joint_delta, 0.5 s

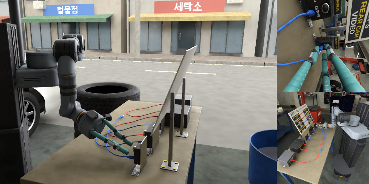R joints -13 111 86 102 -21 -89 74, 355 -459 57, 62 -70 -35, 63 17 76, 28. Torso joints 854. Base. Camera 154 -1252 461, 29 93 -23, 95 -30 1

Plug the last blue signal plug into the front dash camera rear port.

R530562421623210597452500 B500500500
